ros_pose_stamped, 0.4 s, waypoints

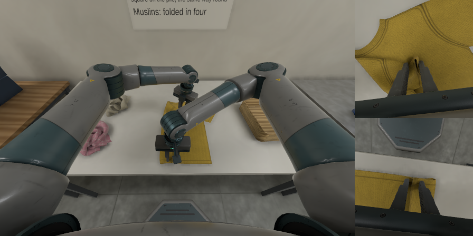R 365 26 22, 0 6 -100, 1 100 6, 26. L 661 -33 23, 0 8 -100, -55 -84 -6, 26. Base. Head 0 49. Camera 135 0 576, 66 0 -75, 0 -100 0
right_pose: {position: {x: 0.3647, y: 0.0257, z: 0.0217}, orientation: {x: -0.005, y: -0.999, z: -0.032, w: 0.000}}
right_gripper: {position: 0.0257}
left_pose: {position: {x: 0.6607, y: -0.0331, z: 0.0230}, orientation: {x: -0.958, y: 0.285, z: 0.012, w: 0.037}}
left_gripper: {position: 0.0265}
base: {forward: 0.0000, left: 0.0000, turn_left: 0.000}
head: {pan: -0.001, tilt: 0.850}

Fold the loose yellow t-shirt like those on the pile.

right_pose: {position: {x: 0.3644, y: -0.0102, z: 0.0282}, orientation: {x: -0.005, y: -1.000, z: -0.003, w: 0.001}}
left_pose: {position: {x: 0.6396, y: -0.0695, z: 0.0253}, orientation: {x: -0.959, y: 0.285, z: 0.001, w: 0.001}}
head: {pan: -0.001, tilt: 0.848}
